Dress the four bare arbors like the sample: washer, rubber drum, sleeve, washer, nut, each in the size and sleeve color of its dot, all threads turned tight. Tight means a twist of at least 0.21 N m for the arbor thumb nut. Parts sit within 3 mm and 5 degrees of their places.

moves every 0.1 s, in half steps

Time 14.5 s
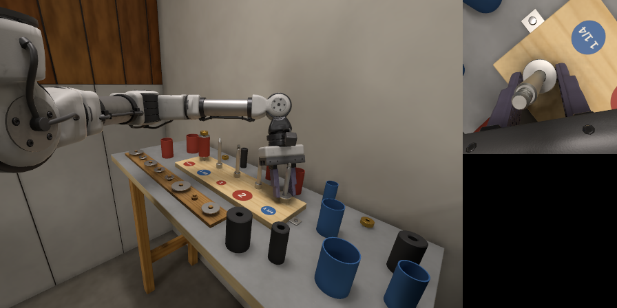C521 R538573366510592463404500473038e441523393

hold
hold
hold
R500484500
R500464500504498502500
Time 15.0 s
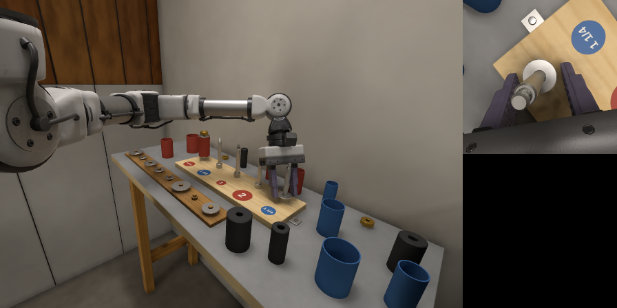C521 R538572366510592463404500473045e441522393

R498434499510494503500
R497410496513492504500
R495396487515490505500
R492402471515488505500
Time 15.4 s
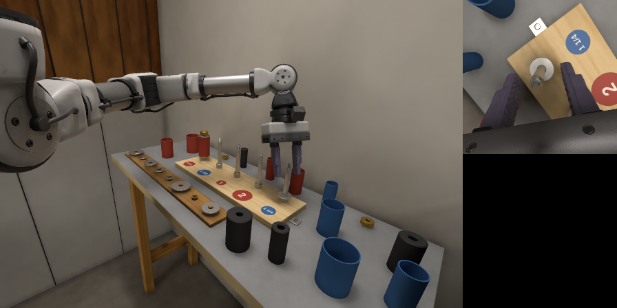C521 R538555365509595472405500467045e443510393

R486434455515488505500
R481470438513490506500
R477504420514490507500
R471528408514490507500
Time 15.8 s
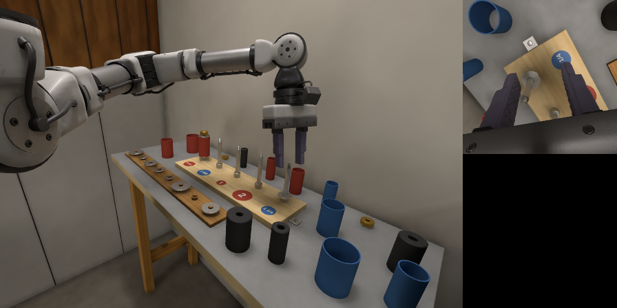C521 R534547352507598483409500460045e444499392

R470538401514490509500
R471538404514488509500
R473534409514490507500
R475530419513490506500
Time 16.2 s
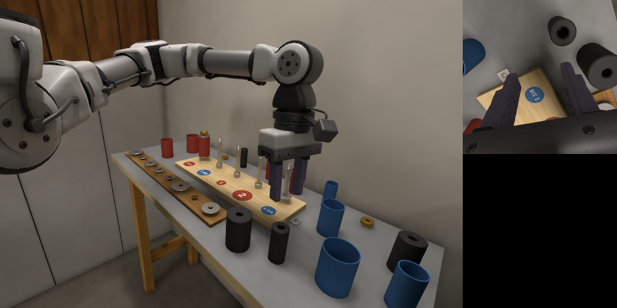C521 R528555332502600495412500453045e453493389

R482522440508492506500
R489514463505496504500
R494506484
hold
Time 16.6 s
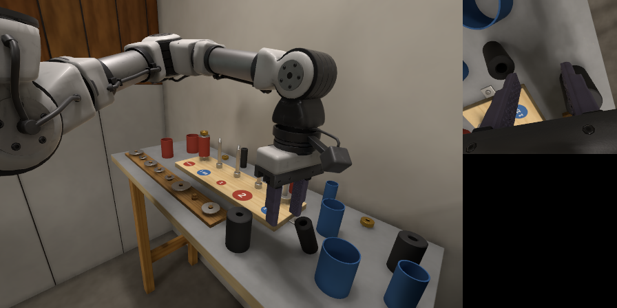C521 R525558323500600500414499449045e460490387

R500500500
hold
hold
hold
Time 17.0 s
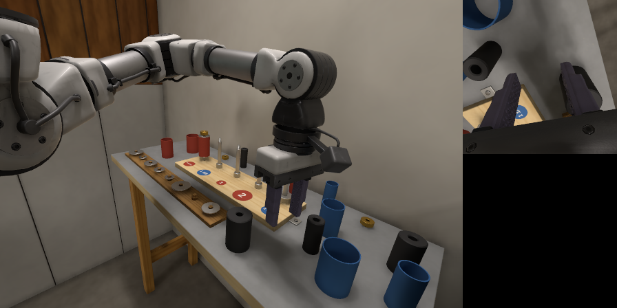C521 R525558323500600499414499449045e460491387

hold
hold
hold
R513500504
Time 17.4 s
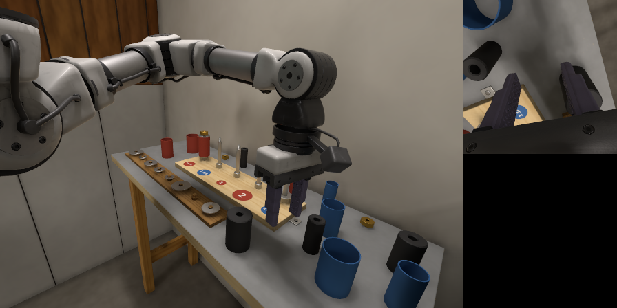C521 R525558323500600499414499449045e460491387

R531502510
R555504520
R574506527502498501500
R573514524
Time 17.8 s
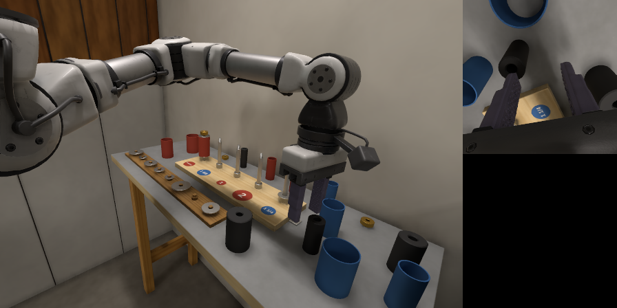C521 R538559327499600500414499449045e466492385

R556524518
R531534510
R511540505
R502538501
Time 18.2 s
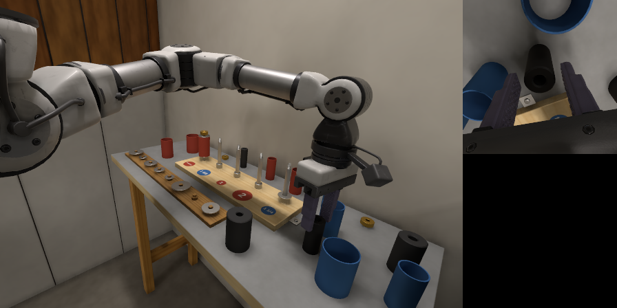C521 R543566329499600500414499449045e471496383

R500530500
R500516500
hold
hold
R498500499500500500478
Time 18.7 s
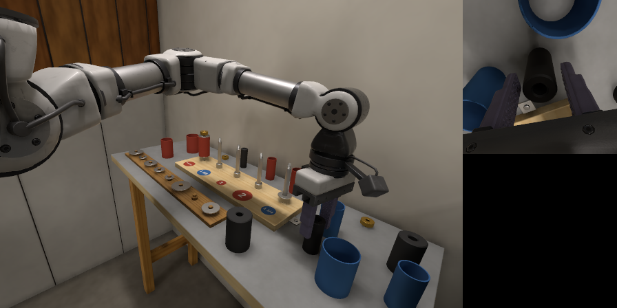C521 R543569329499600500414499449045e472498384

hold
R500500500
hold
hold
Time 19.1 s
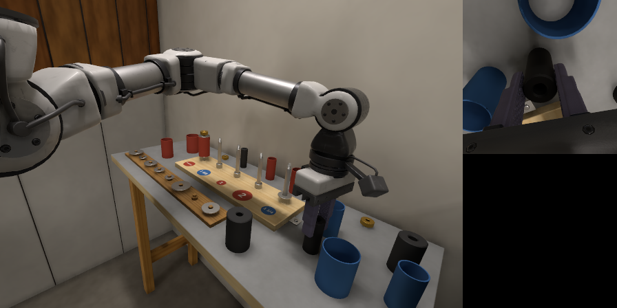C521 R543569329499600500414499449031e472498384

hold
hold
hold
R500484500500500500493
R501466503500500500504
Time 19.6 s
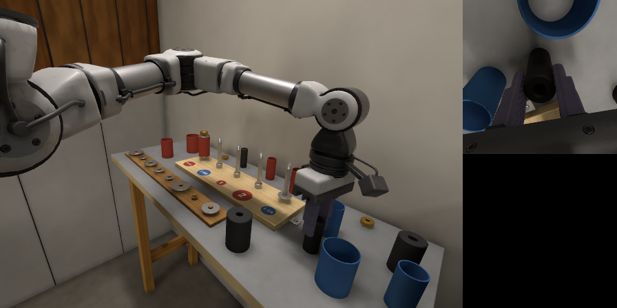C521 R543568329499600500414499449029e472497384

R498440513
R496420527
R494412544
R493416561
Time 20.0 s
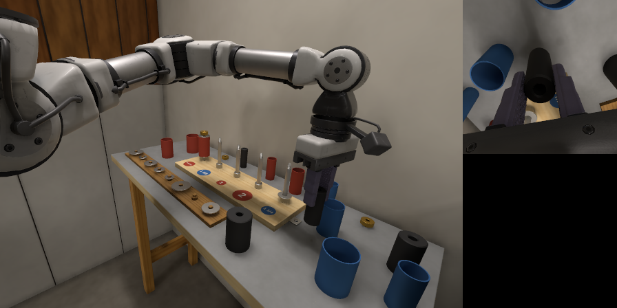C521 R543553335499600500414500449029e467490384

R490426575
R489436583
R489444588
R489450588
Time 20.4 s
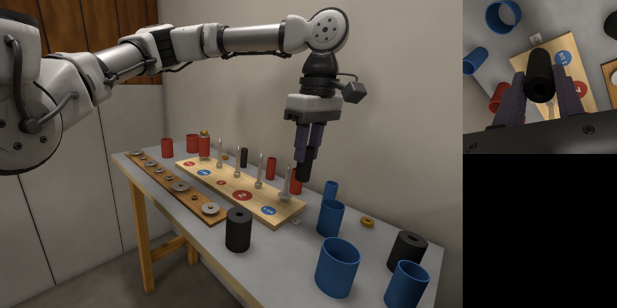C521 R540539352499600500414499449029e457486386

R489464579
R491480565
R496500540
R498514519
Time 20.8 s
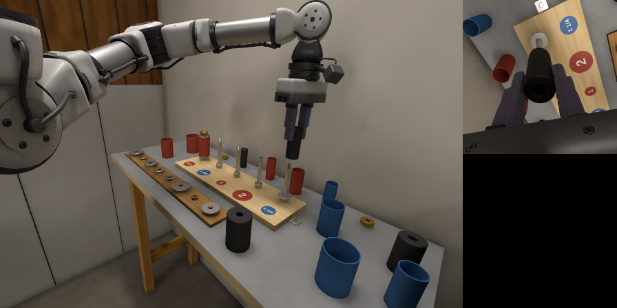C521 R539534365499600500414499449029e451485387

hold
hold
hold
R500502500
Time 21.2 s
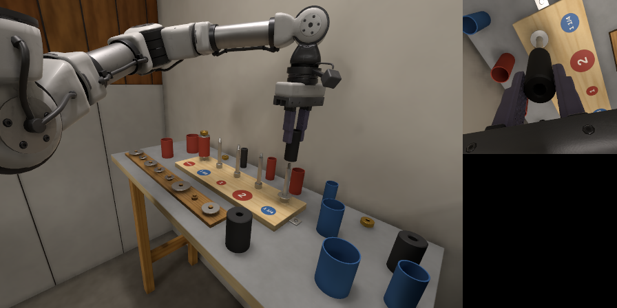C521 R538535366499600500414499449029e451486388

R500506500
R500508500
R500510500
R500510500
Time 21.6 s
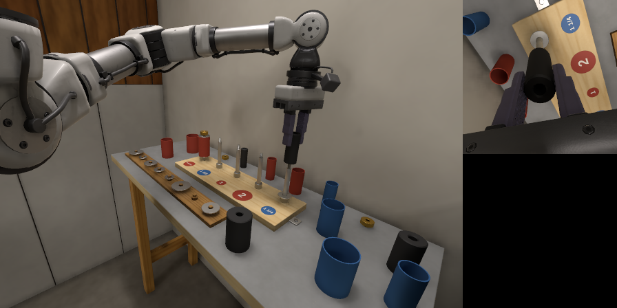C521 R538537366499600500414499449029e451487388

R500512500502500501500
R500512500
R500512500
R500510500
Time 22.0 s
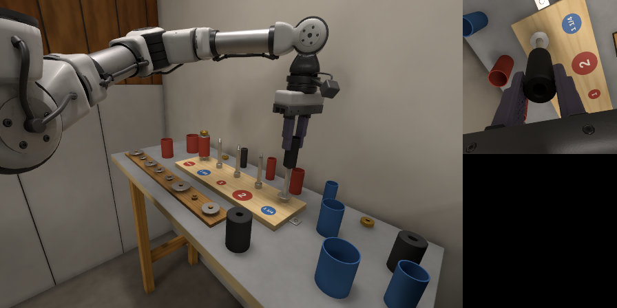C521 R538540366499600501414499449030e451487388

R500508500
R500508500
R500508500
R500508500500500500490
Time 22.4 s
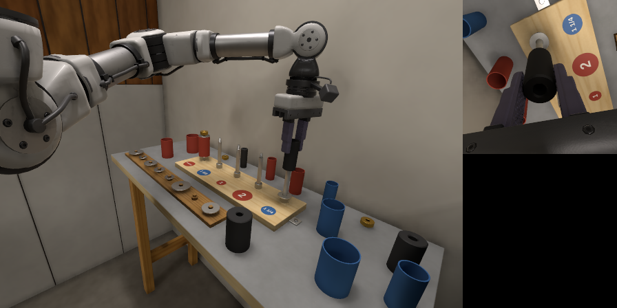C521 R538542366499600501414499449031e451488388

R500508500
R500508500
R500506500
hold
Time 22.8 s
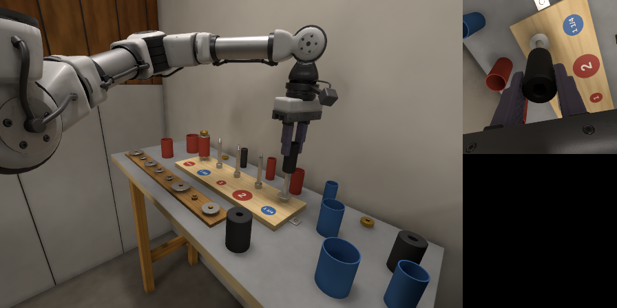C521 R538543366499600501414499449031e451489389

hold
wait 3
R500514500
R500530500
R500550500
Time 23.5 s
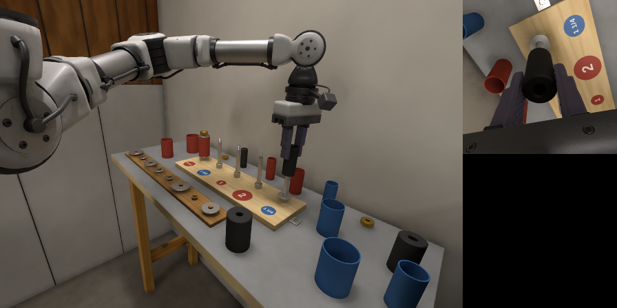C521 R538546366499600501414499449031e451490389

R500560500
R500558500
R500548500
R500534500
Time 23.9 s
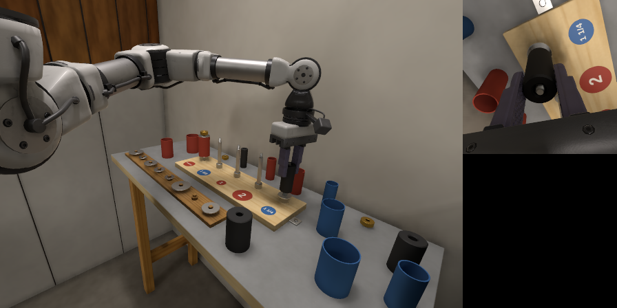C521 R538558366499600501414499449031e451496390

R500520500
hold
R500504500
hold
hold
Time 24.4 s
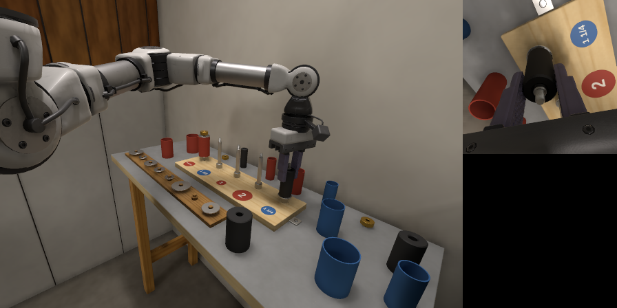C521 R538560366499600501414499449031e452497390

R500500500
hold
hold
hold
R500500500500500500510
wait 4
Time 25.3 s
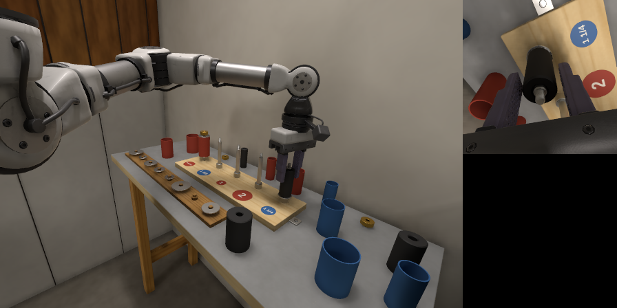C521 R538560366499600501414499449041e451497390

hold
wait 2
R500488500500502500500
R502476496500506500500
R509462482500510500500
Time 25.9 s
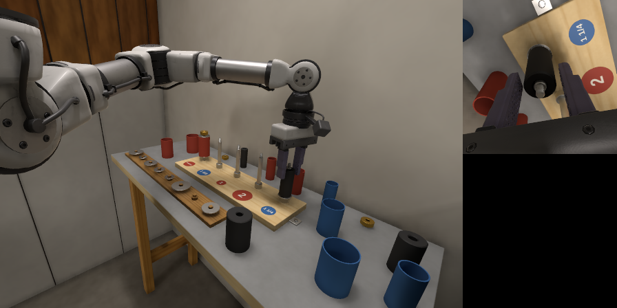C521 R539557366499600501413499451041e452496390

R516456461500516500510
R530470434500522500500
R538490416500524500500
R543502407498524499500
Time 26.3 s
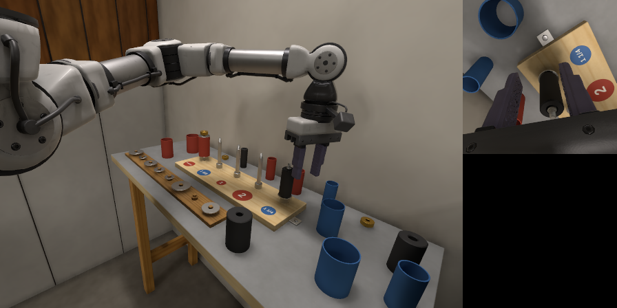C521 R545552351499600501406499465049e460493387

R543506405498526499500
R543506405500526500500
R543506405500526500500
R543506405500526500500
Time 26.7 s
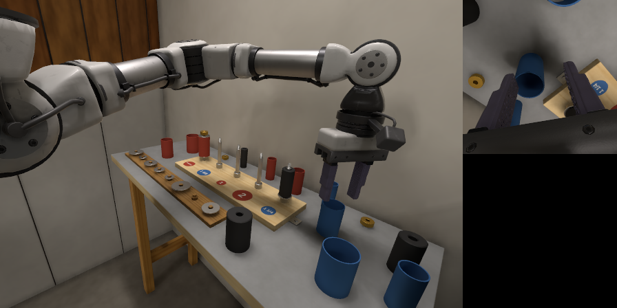C521 R554553331499600501401499484051e476494380

R543508405498526499500
R543508405498524499500
R543508407500524500500
R539508414500522500500
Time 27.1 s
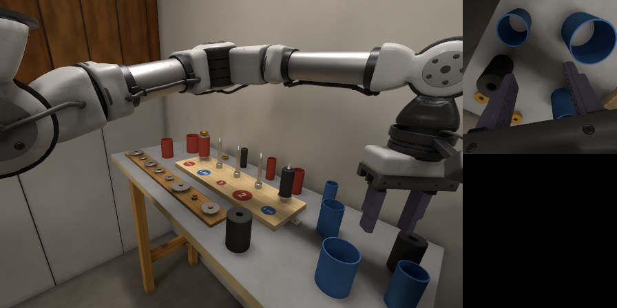C521 R564555311499600501400499503051e492495370

R533512427498520499500
R523516453498514499500
R511518477500508500500
R503512493500504500500
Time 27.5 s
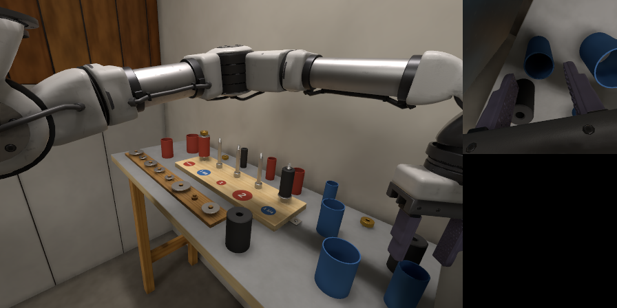C521 R568558302499600501401498512051e500497362

hold
hold
hold
R500512500501500498500
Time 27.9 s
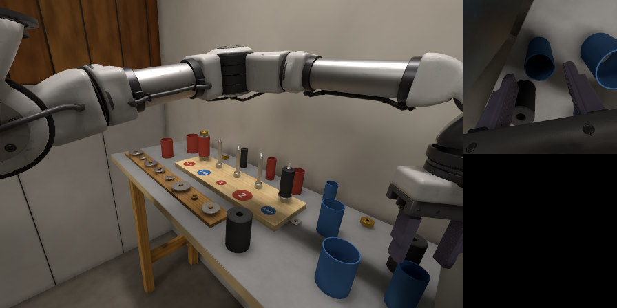C521 R568558302499600500401499512051e500498362

R500526500499500497500
R500542500
R500548500
R500540500
